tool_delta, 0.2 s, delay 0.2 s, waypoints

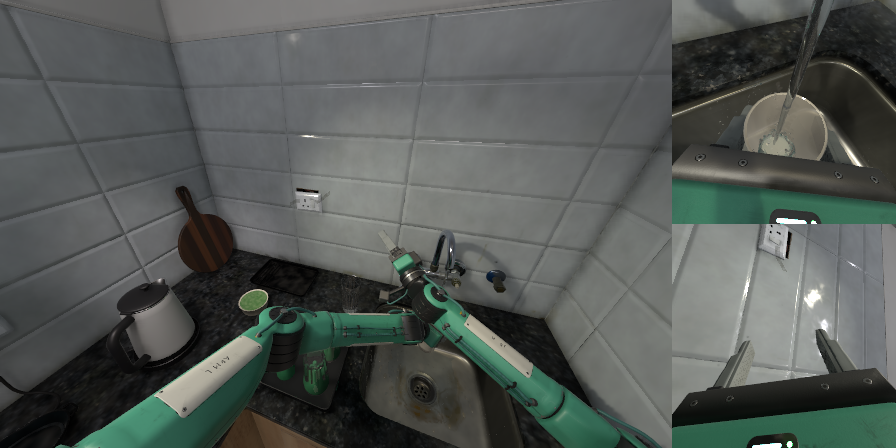R 151 367 568, -36 -26 90, -42 -81 -40, 76. L 338 689 512, 66 61 45, 56 0 -83, 71. Base. Camera 697, 0 47 88, 100 0 0

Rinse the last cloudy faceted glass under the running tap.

R501501501500500500500 L502498500499500500480 B500500500
